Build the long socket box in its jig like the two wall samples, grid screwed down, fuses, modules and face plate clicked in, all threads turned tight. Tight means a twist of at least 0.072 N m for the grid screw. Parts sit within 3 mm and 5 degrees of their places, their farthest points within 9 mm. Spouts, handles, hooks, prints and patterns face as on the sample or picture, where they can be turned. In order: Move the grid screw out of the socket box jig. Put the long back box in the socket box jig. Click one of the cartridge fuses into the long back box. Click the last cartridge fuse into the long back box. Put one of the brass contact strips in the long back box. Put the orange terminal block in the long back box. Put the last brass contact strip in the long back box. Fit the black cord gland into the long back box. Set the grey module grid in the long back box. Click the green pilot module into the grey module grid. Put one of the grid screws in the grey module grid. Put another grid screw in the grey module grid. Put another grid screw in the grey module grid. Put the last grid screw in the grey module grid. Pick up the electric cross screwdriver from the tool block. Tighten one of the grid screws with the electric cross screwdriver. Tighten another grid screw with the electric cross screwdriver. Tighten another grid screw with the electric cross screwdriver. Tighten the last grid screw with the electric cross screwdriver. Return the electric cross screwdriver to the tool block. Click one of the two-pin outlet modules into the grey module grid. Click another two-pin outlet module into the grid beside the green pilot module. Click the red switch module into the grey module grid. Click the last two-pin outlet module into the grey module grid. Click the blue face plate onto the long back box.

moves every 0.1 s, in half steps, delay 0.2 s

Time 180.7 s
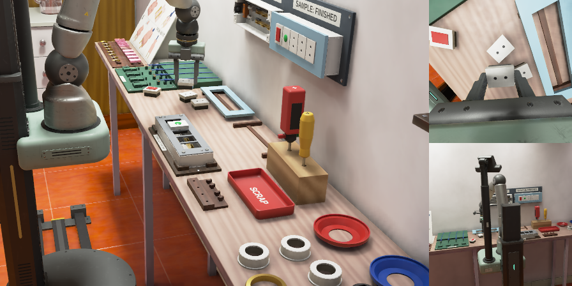C524 R476632674498600503600502496049e425515631

R506492377501486502500
R507494376501486502500
R508494378501486502500
R507496376501486502500
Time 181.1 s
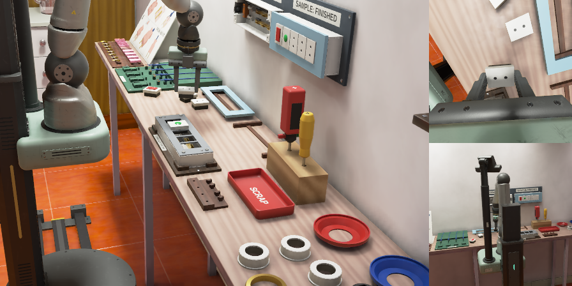C524 R477630647496600505600504507049e416512623

R507498376501486502500
R508500378501486502500
R508500378502486504500
R507502376502486504500
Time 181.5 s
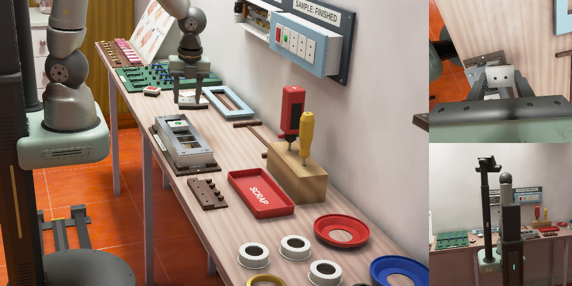C524 R479630619494600506598505517049e414511618

R508504378501486502500
R506508389501486502500
R504510405501488502500
R503512438
